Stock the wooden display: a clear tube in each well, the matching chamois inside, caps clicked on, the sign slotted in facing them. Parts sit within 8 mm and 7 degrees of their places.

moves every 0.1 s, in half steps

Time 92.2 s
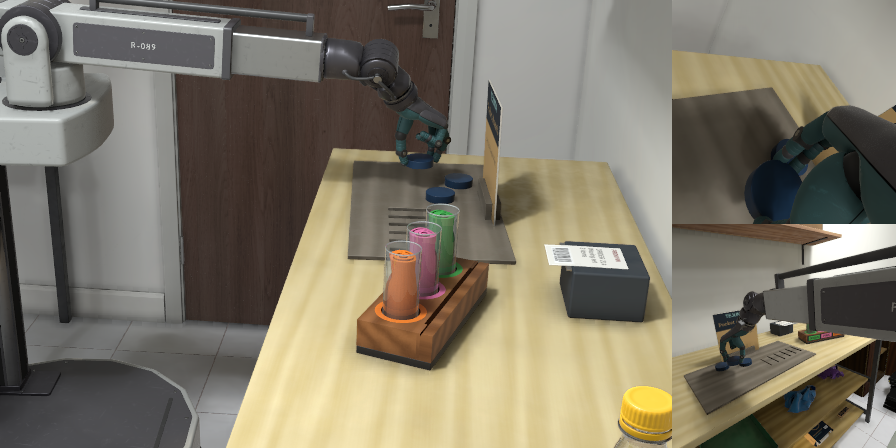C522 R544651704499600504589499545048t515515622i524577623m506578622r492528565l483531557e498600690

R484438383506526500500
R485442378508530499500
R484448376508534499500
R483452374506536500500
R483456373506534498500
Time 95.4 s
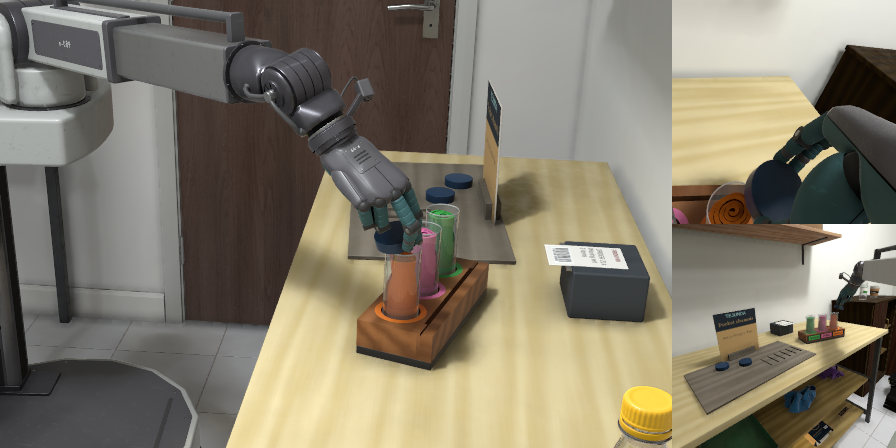C522 R523625543525595521561501421048t515515622i524577623m506578623r492529564l483531556e474579571

hold
hold
hold
R500506513497500499500
R499510526497502499500
R499510528
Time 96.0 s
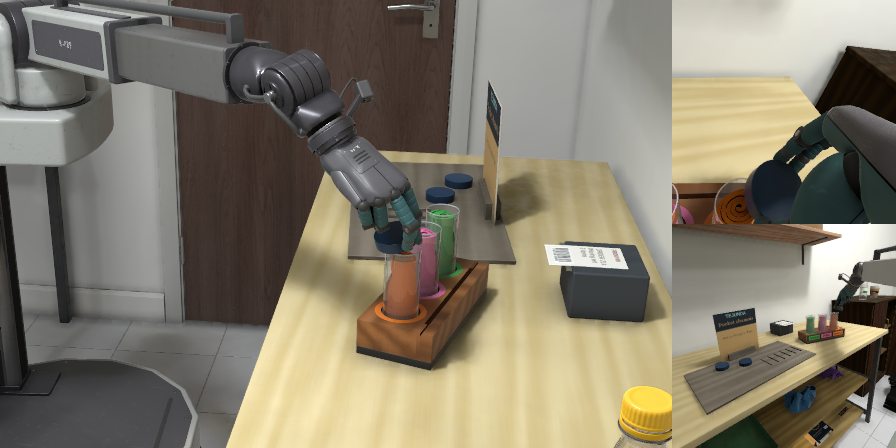C522 R523626546526595520561500421048t515515622i524577623m506578623r492529564l483531556e474580575

R502510523
R506514517499500498500
R508516512
R512510511500500500500
R514502510
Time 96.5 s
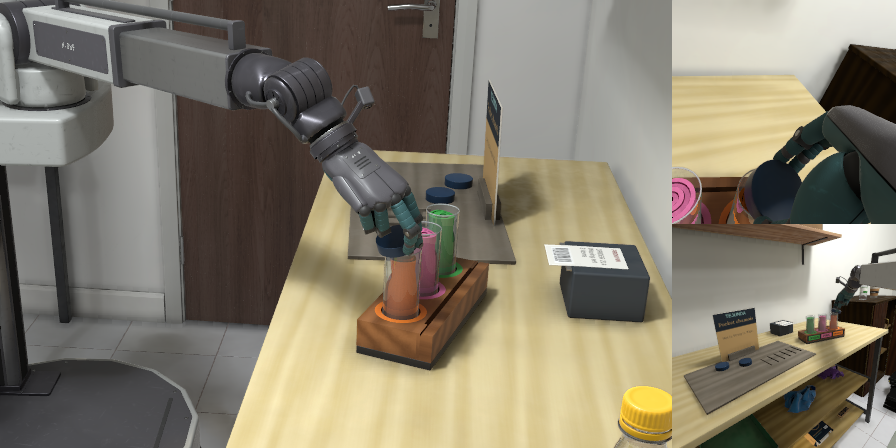C522 R524629550527594519561499421048t515515622i524577623m506578623r492529564l483531556e474583579

R514500510498500505500
R514502510493500509500
R514504510487500517500
R512504509481500526500
R509506507480500526500
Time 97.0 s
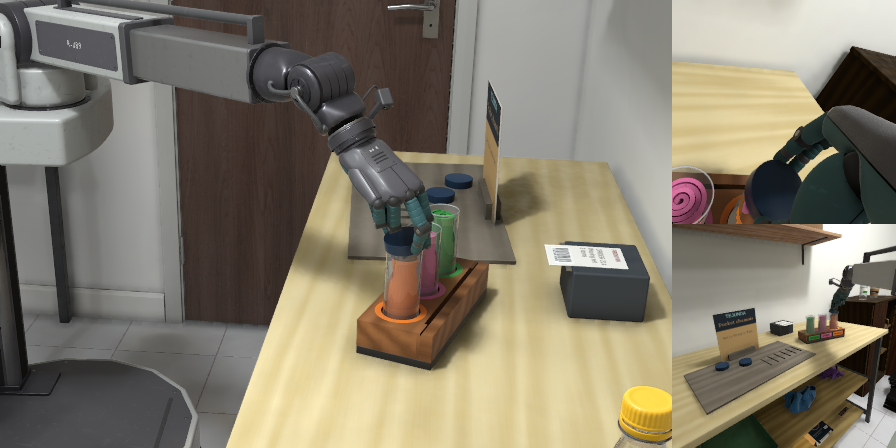C522 R527630552515598511561499421048t515515622i524577623m506578623r492529564l483531556e482582584

R506506506481500524500
R503506501489500517500
R500506500
hold
hold
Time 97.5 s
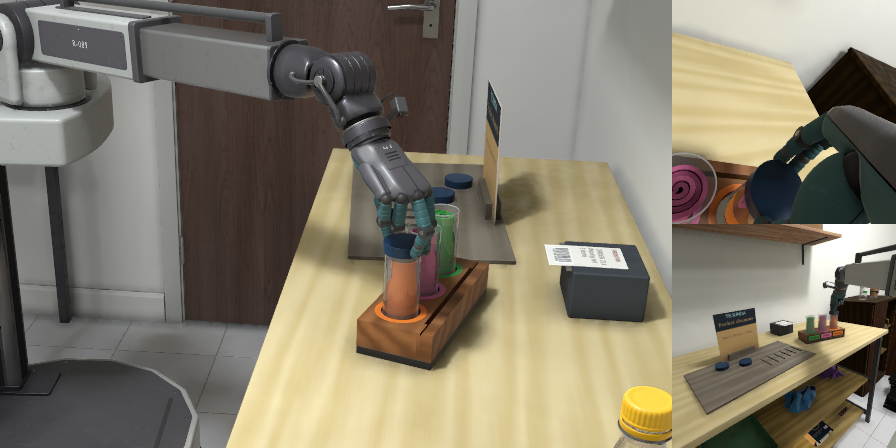C522 R527631552503600502561500421048t515515622i524577623m506578623r492529564l483531556e487582587

hold
R501502502t501513498i499492499m500494499r500500499
Rt499500500i500501500m500499500r500500501l499500500
R501502502t500499500m500501500r499500500l499500500
R499500503r500500499l501500500
R499496503t500499500i500501500m500501500r500500499l501500500
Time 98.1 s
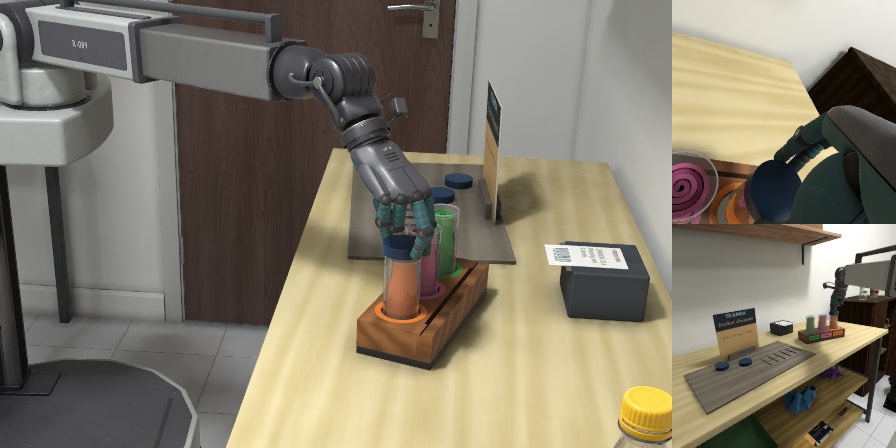C522 R526632552503600502561500421052t515513622i524579623m506580623r492529564l482531556e486582588

R501490502m500501500
R501484502t500495500i500505500m500505500r500500501l500500501
R498480505t500494499i500508500m500506500r500501507l500500506
R488482519t500497500i500506500r499501506l500499507
R480488533m500502500l500501507
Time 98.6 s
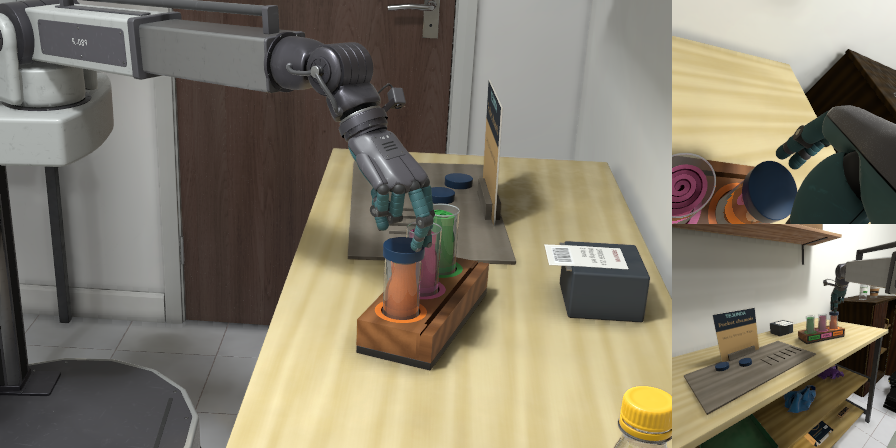C522 R525628554503600502561500421064t515507622i524586623m506586623r492529569l483530561e485579589

R477500536r499501503l500501504
R481510530t500501500r500501503l500501503
R490518519r500501503l500500505
R498522507r500501503l500500505
R501526502r500501503
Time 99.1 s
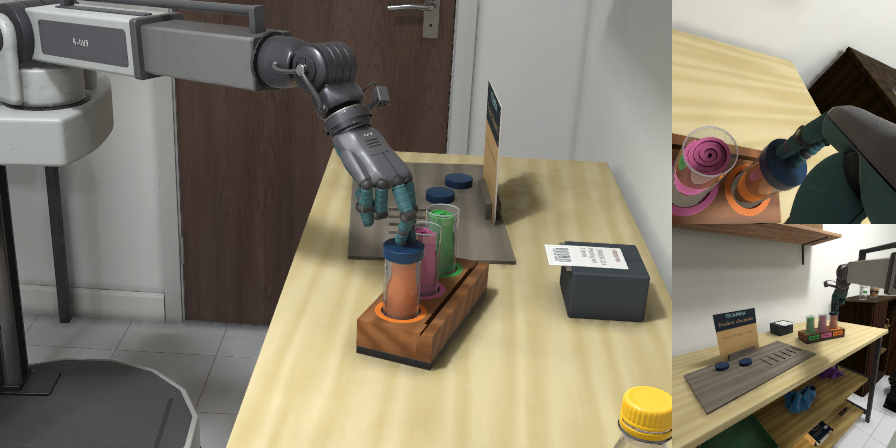C522 R521630560504600501561499421063t515508622i524586623m506587622r491531575l482531567e480581595

R503534501501500502500
R503532501r500500502l500501502
Rm500500502
hold
Rm500499503l500501501
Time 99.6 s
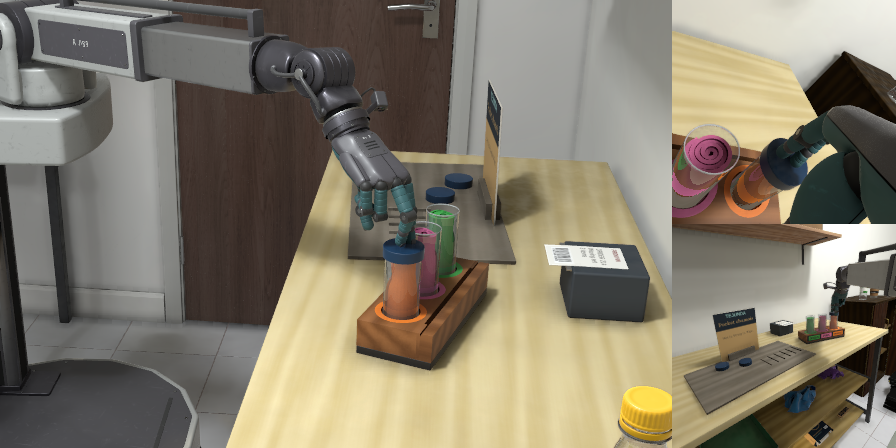C522 R521631560505600498561495421063t515509622i524586623m506587621r492531578l482532570e480583597

R502524499t500498500i500502500m500502504
R502506499t500495500i500506499m500506504
R504484505t500493500i500509498m500510503
R511458530i500506499m501510502
R518436564505498502500i500502500m500505500
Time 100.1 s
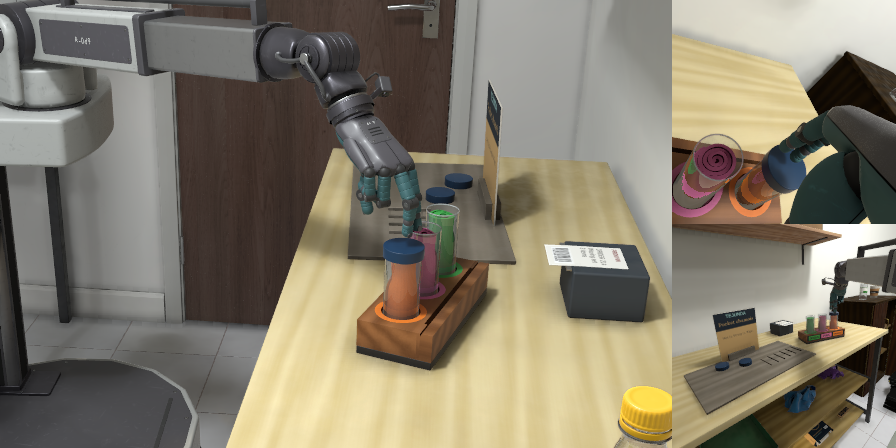C522 R522624564503600501561499421078t515502622i524595622m507596625r492531578l481532570e481578598

R525440595m500500498
R530458615503498501500m500498498
R533474624500496500500
R534482626500496500500
R534492628503496501500
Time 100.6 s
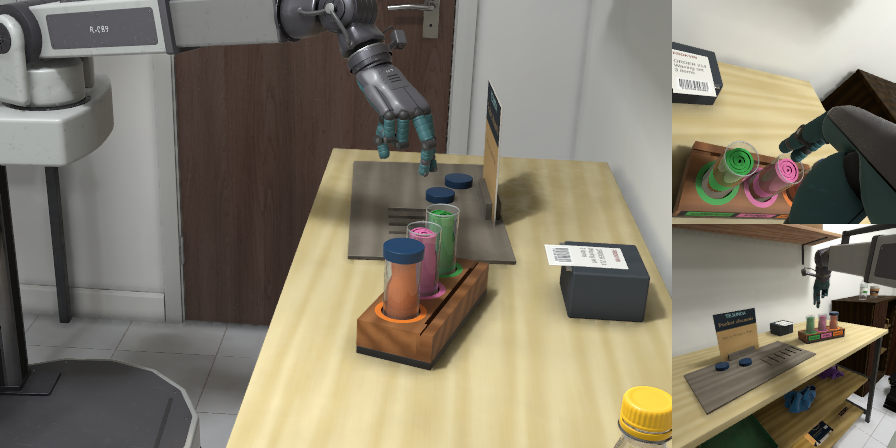C522 R530615595503600501563499422078t515501622i524594622m507595623r492531578l481532570e486569624

R534498628503496501500
R534504626500496500500
R534510626500496500500
R536516625502494499500
R536520625
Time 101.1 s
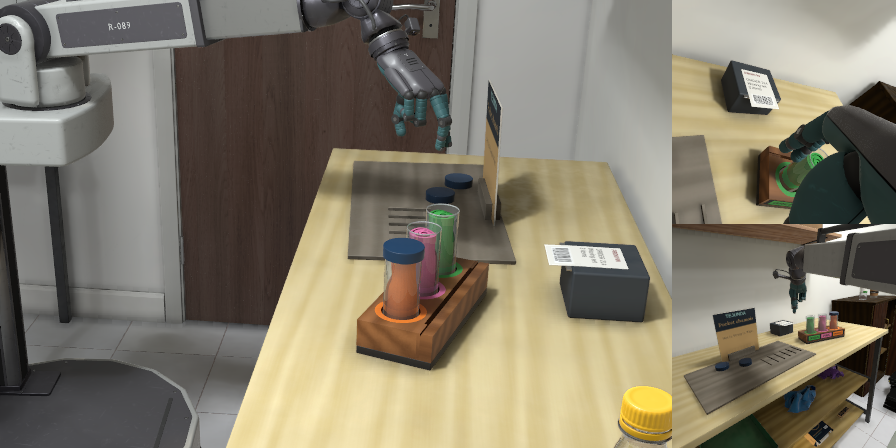C522 R538617629503600501566499425078t515501622i524594622m507595623r492531578l481532570e492571652

R532526622501496502500
R532532622501496502500
R534536620503496501500
R534542620502496499500
R530550617502494499500
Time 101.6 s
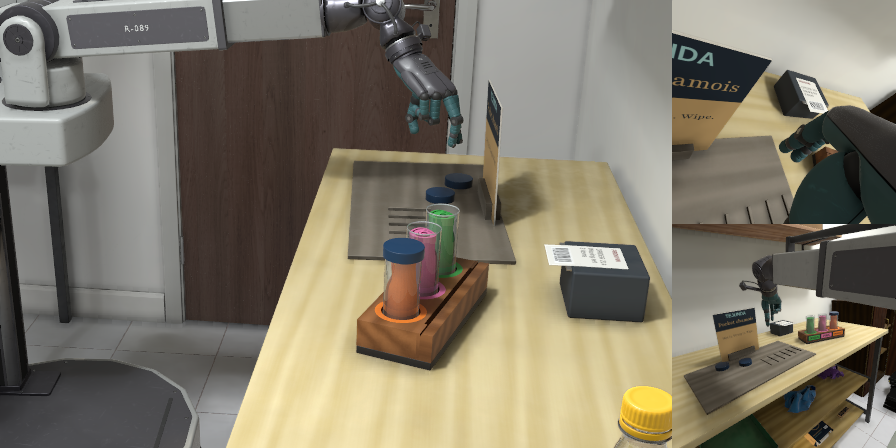C522 R547627662502600501569499427078t515501622i524594622m507595623r492531578l481532570e499578679

R529554613
R529564606501496502500
R528570596
R523572577502498499500
R515566556502498499500
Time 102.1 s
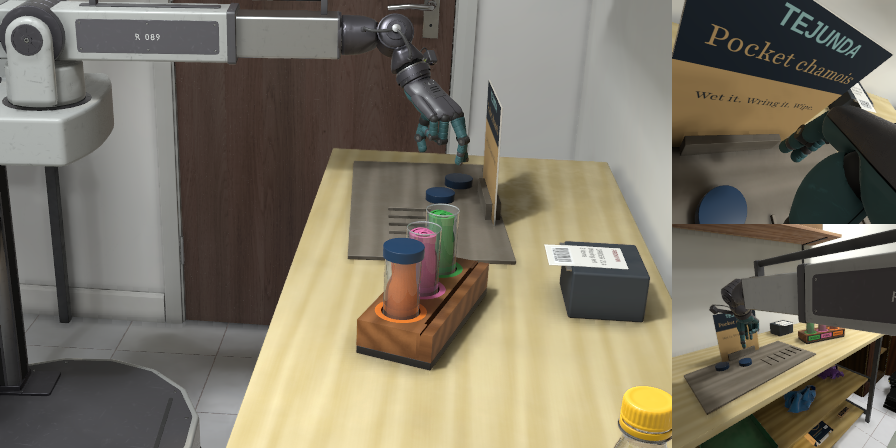C522 R553645687502600501570500429078t515501622i524594622m507595623r492531578l481532570e505592701

R509552531
R505538513
R503522501
hold
hold
hold
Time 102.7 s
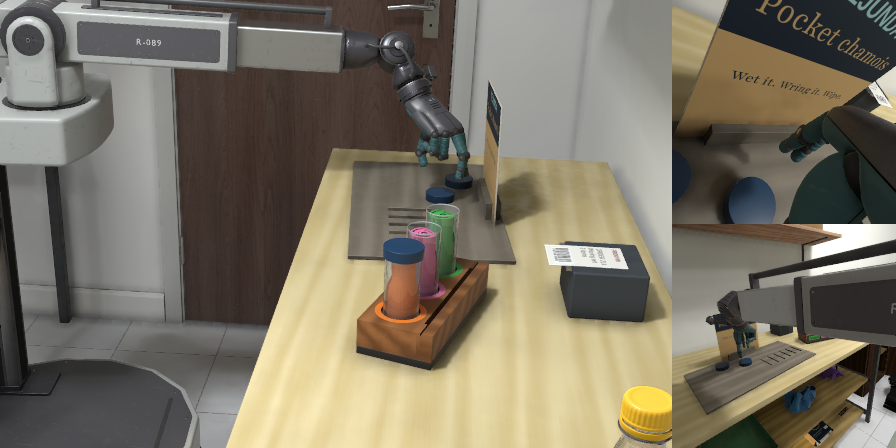C522 R554651690502600502571500429078t515501622i524594622m507595623r492531578l481532570e506599704

hold
hold
R499500496
hold
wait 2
R502516499t500503500i500497501m500497500
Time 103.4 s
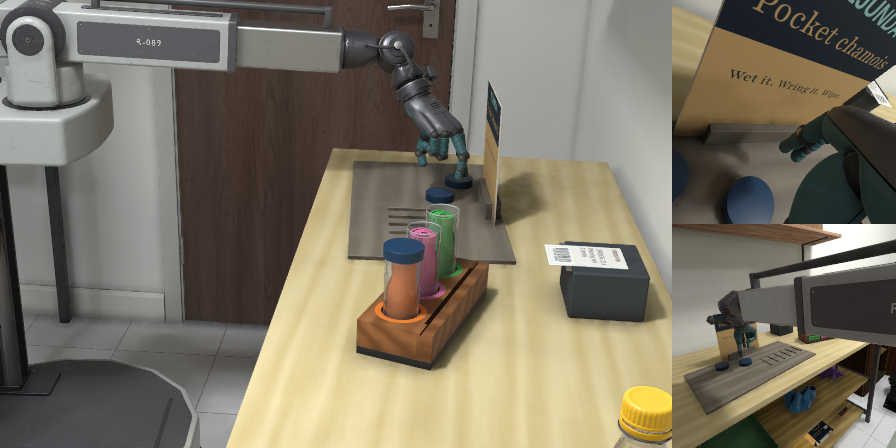C522 R554652690502600502571500429078t515501622i524594622m507595623r492531578l481532570e506599704

R502534499t500504500i500495501m500495500
R502544499t500504500i500495501
R502546499t500503500i500495501m500495500
R502540499t500503500m500495500
R502532499m500495500
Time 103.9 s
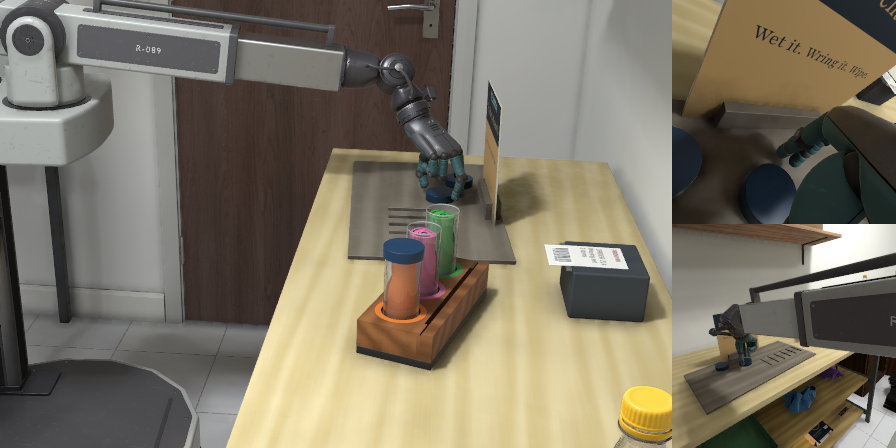C522 R554663690502600502571500429065t515507622i524587623m506587623r492531578l481532570e506608704

R501516497t500503500i500499500m500495500
R499506498t500503500m500495500
Rt500503500i500499500m500495500
Rt500503500i500498500m500495500
Rt500504500i500497500m500495500
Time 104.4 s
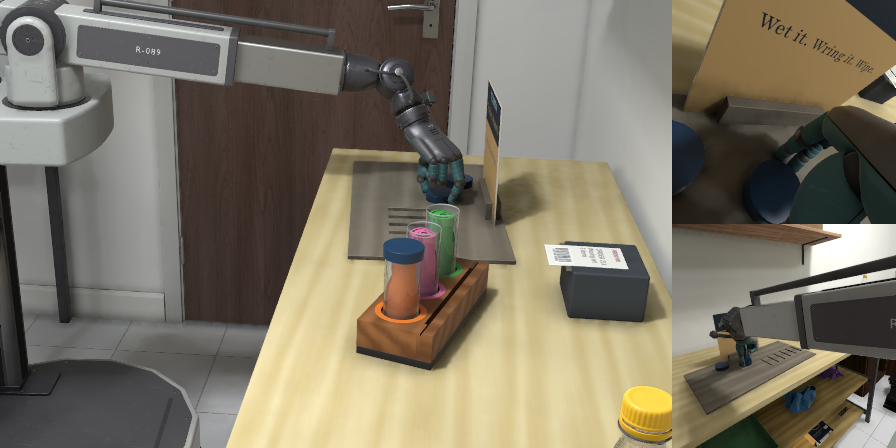C522 R554664690502600502571500429055t515511622i524584623m506579623r492531578l481532570e506610704

Rm500495500
Rt500499500i500498500m500499500
Ri500498500
hold
hold
Ri500498500
hold
hold
Ri500499500
hold
hold
Ri500499500
Ri500498500
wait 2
Ri500498500
Ri500494500
Rt500502500i500496500m500499500
Rt500510499i500494499m500495499r500500498l501500499
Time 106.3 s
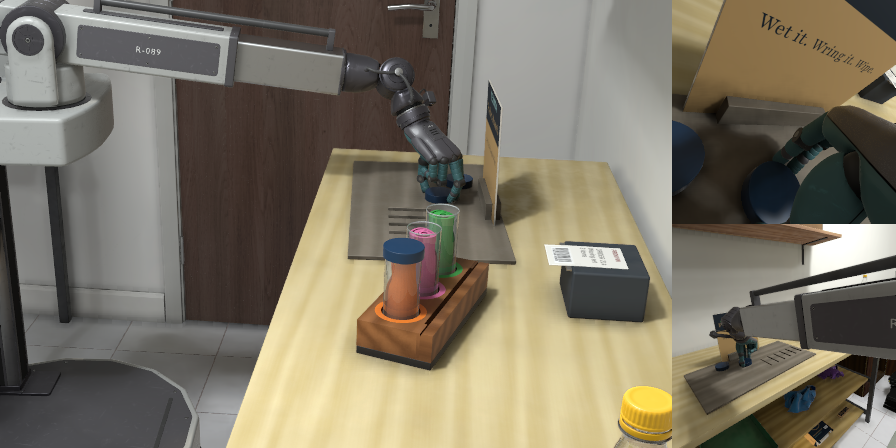C522 R554664690502600502571500429052t515510623i524576623m506578623r492531578l481532570e506610704

Rt501519497i499491499m500491498r500499496l501499496
Rt502525495i499487498m500489497l502499496
Rt502523495r500499496l502499496
Rt502523495i498485498m499488497r500499496l502500496
Rr500499496l501500496
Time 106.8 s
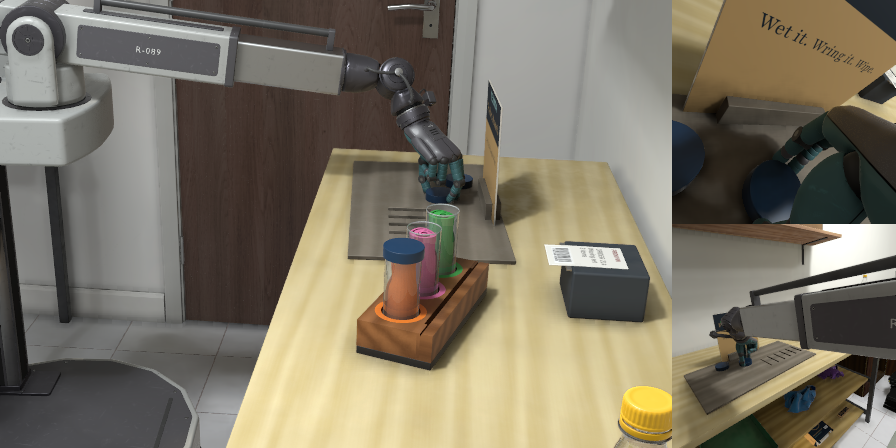C522 R554664690502600502571500429048t515513622i524576623m506577623r492530573l483531564e506610704

Rr500499496l501499496
R501496497r500499496l500499496
R500478494r500499496l500500496
R499456485502500499500r500499496
R493436456m500488497r500499496
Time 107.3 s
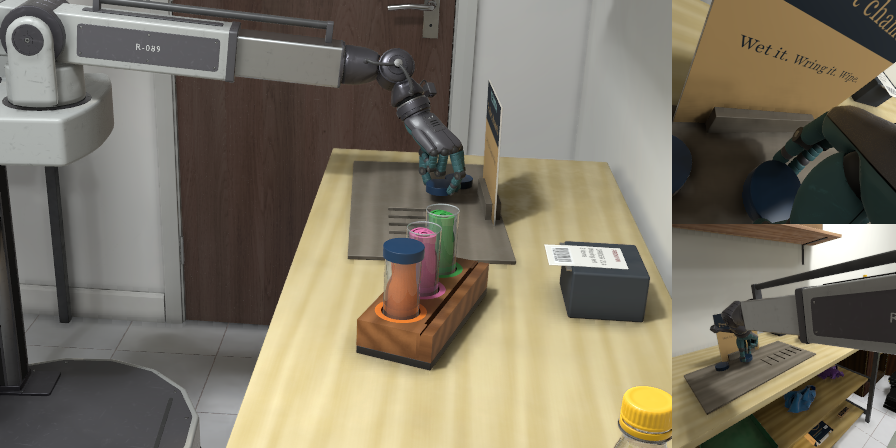C522 R554658687502600502571500429048t515513622i524576623m506577623r492528567l483531558e506606703

R487424426503502497500
R483426402504502494500r500500497l501500499
R480434388504504494500
R479442380506504494500
R478448378506504494500
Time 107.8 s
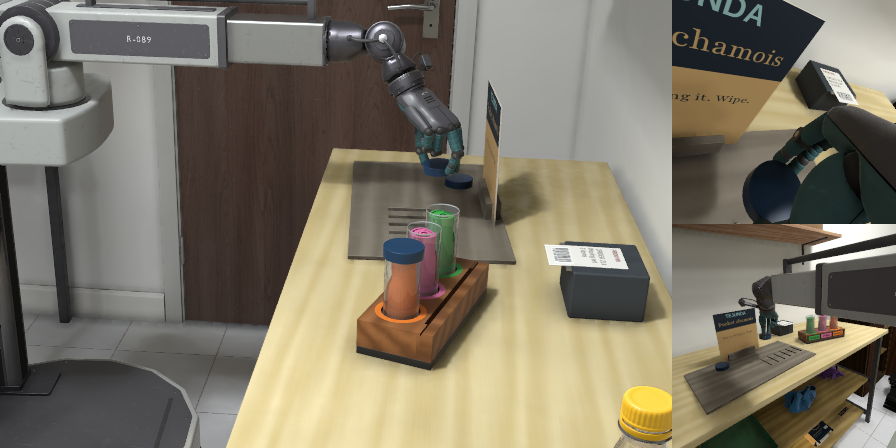C522 R549640660507599507569500428048t515513622i524576623m506576623r492528565l484531557e500591680

R478454376504504492500
R478456376504504492500
R479460374506506494500
R479464374506506494500
R476468373504504492500
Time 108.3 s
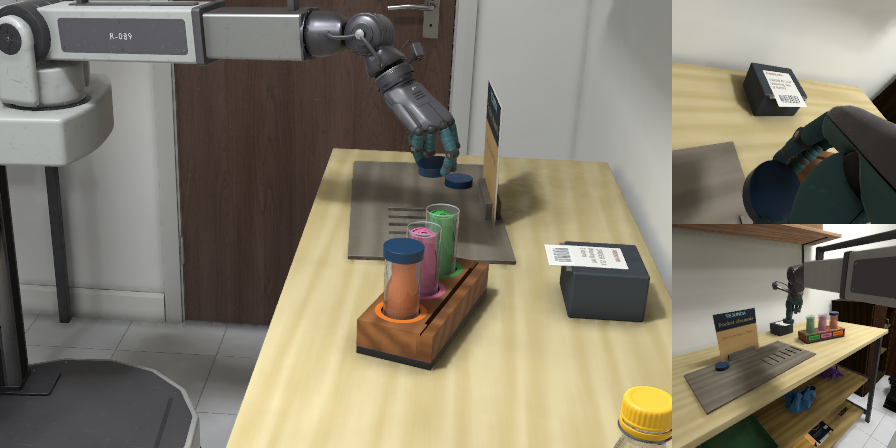C522 R543629627514598512566500425048t515513622i524576623m506576623r492528565l484531556e493582651

R476468373504504492500
R478470370506504494500
R478476370506504494500
R478478370504506492500
R476480371504506492500
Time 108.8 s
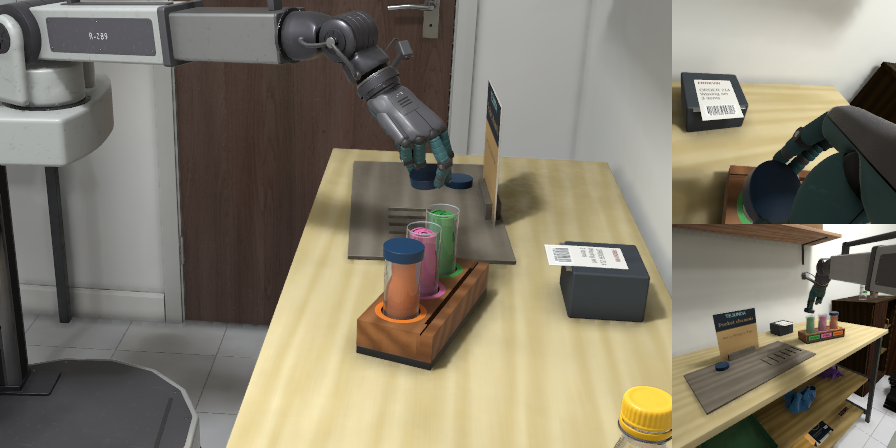C522 R537622592521596517563500422048t515513622i524576623m506576623r492528565l484531556e486577620

R476486373504504494500
R480494376504504494500
R483504391
R484512412501502497500
R491520444
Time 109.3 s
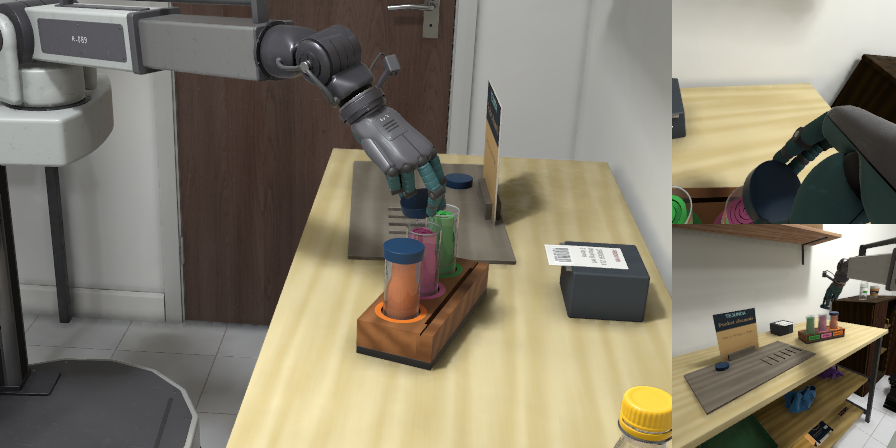C522 R532622564525595520561500421048t515513622i524576623m506576623r492528565l484531556e482576592

R496524472
R499516492
hold
R501500502
R503500501
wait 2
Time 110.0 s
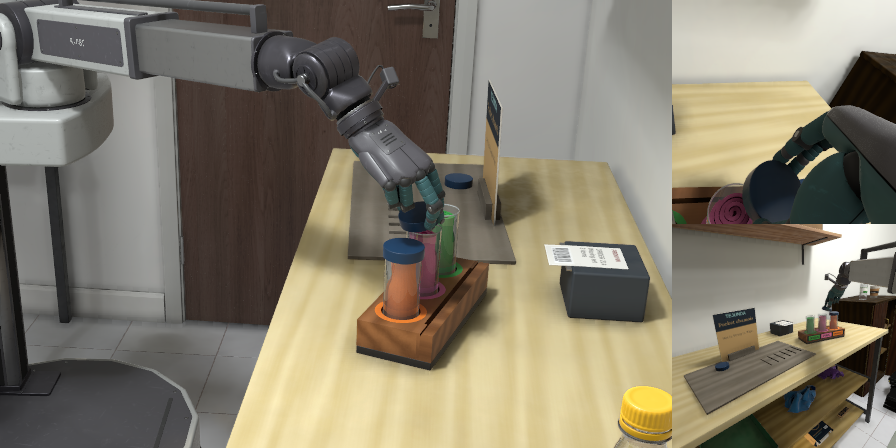C522 R532625561525595519561500421048t515513622i524576623m506576623r492528565l484531556e481579589

hold
R503500503
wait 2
R501498502
hold
R500502506
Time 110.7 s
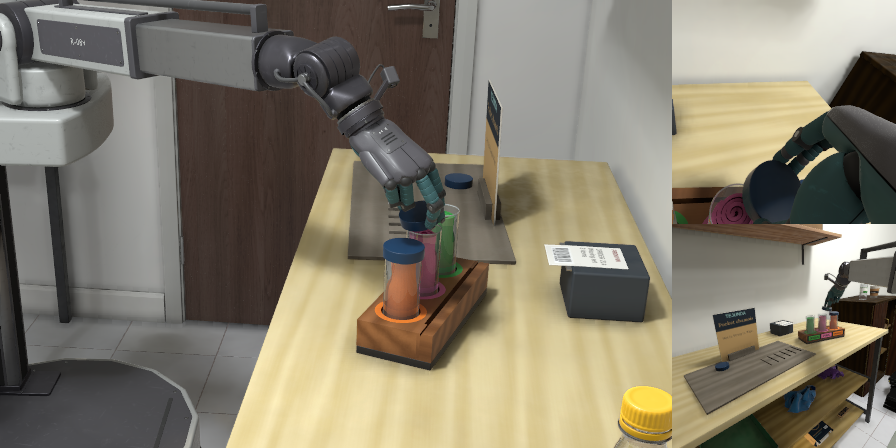C522 R532625562525595519561500421048t515513622i524576623m506576623r492528565l484531556e481579589

R498508518
R498512524499500498500
R497510522
R500510517
R504514511
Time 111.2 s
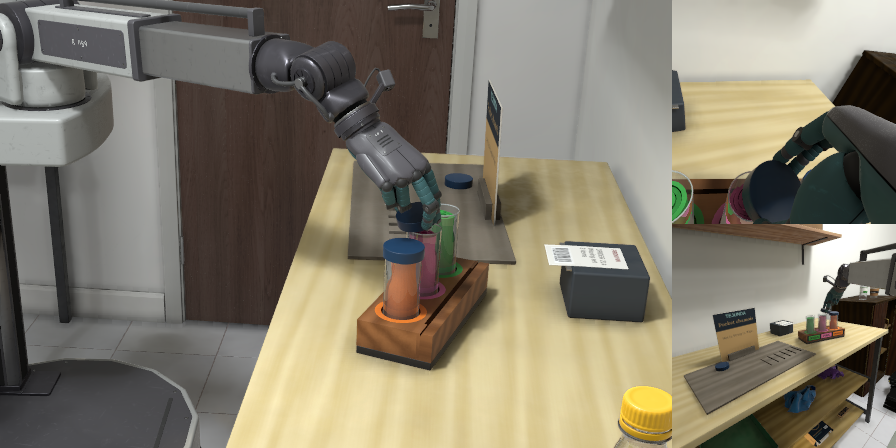C522 R531627566526595519561499421048t515513622i524576623m506576623r492528565l484531556e480582594

R510514509
R513508508
R514502510499500503500
R515500512496500506500
R514502510490500514500
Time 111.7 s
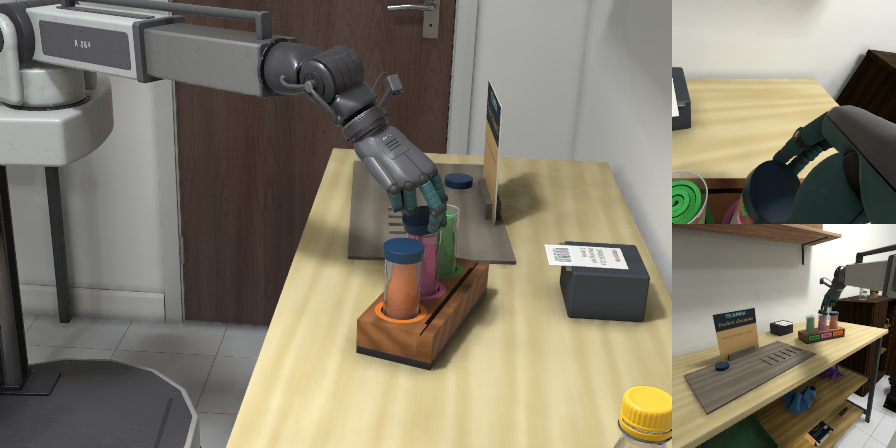C522 R534629569524595518561499421048t515513622i524576623m506576623r492528565l484531556e483583596

R512504509485500522500
R511506507480500526500
R509506507480500526500
R505506502484500521500
R500506500
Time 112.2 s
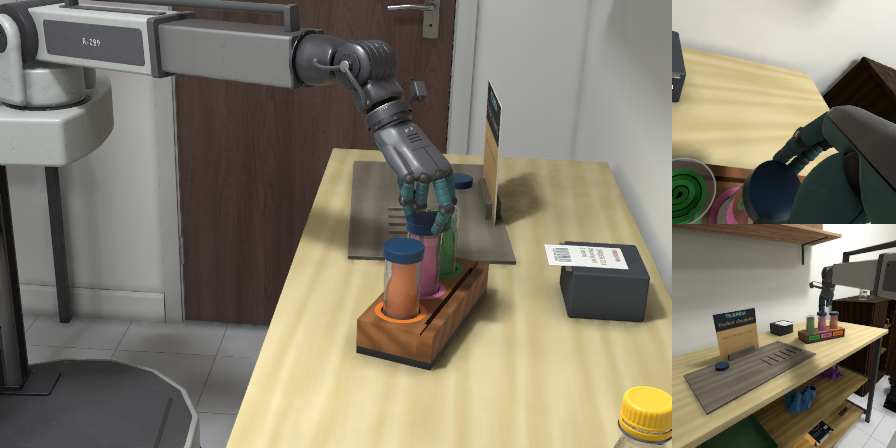C522 R535630570504600502561500421048t515513622i524576623m506576623r492528565l484531556e493581603

hold
hold
hold
R499502503t500512498i499492499m500494499
R499504503t501500500i500501500m500499500r499500500
R499504503t500499500m500501500r500499500
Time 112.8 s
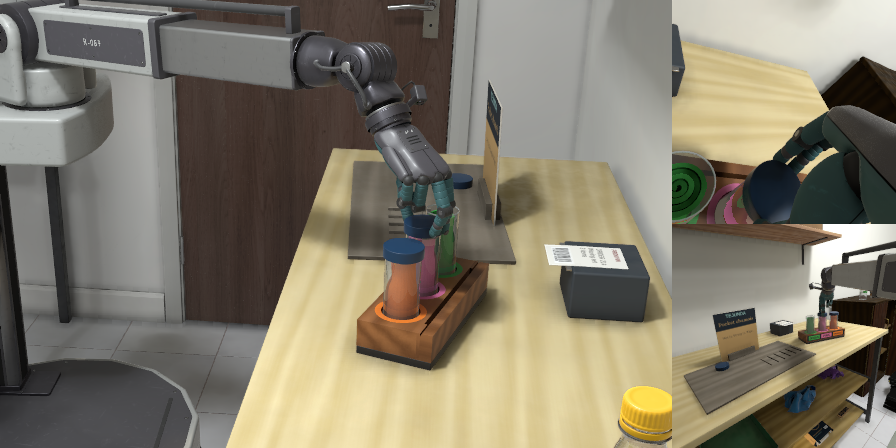C522 R535631570503600502561499421050t515512623i524577623m506577623r492528565l484531556e493582603

R499500504r501500500
R499494504t500499500i500501500m500501500r500500499
R501490502
R500484500t500495500i500505500m500505500r499500500l500500501
R498480505t500494499i500509499m500508499r500500503l499500506
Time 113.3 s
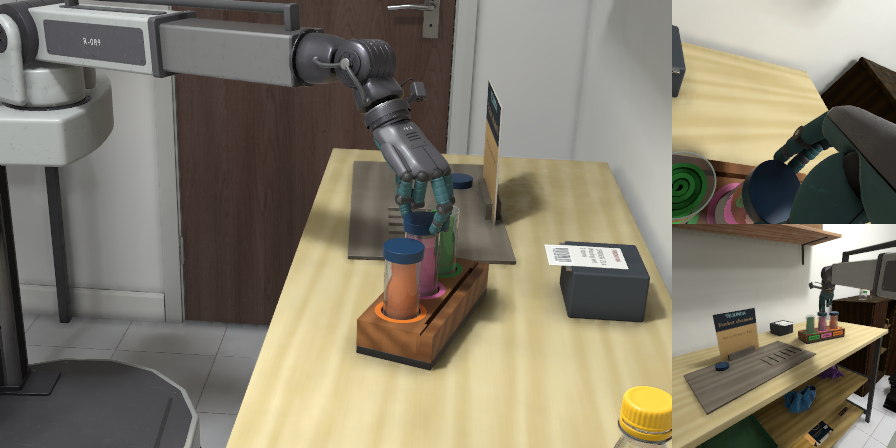C522 R534630570503600502561500421055t515510623i524580623m506580623r492528565l484531557e493581604

R488482519t500497500i500507500m500507500r499502507l500499507
R480488534t500501500l499501509
R479500537t500503500r500501505l500501505
R482510532r500501503
R490520519r500501503l500501502
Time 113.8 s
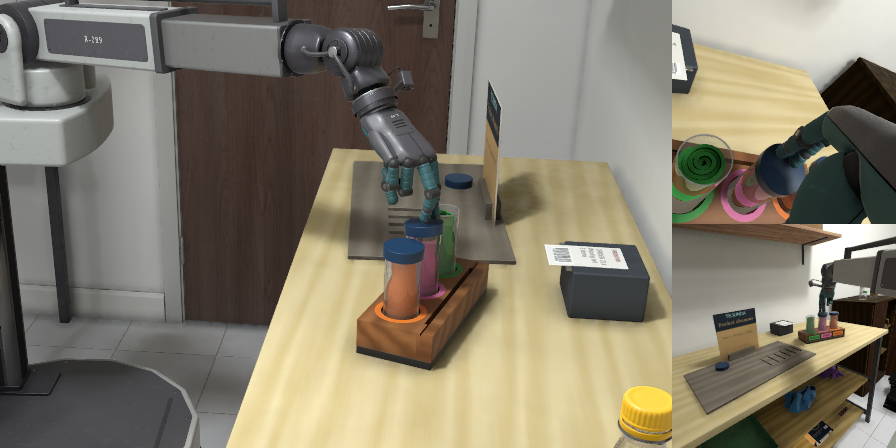C522 R530628577503600501561499421063t515508622i524587623m506587623r492530574l482531565e488580611

R498524505r500501503l500501502
R502526499l500501502
R502532499r500501502l500501504
R503532501
hold
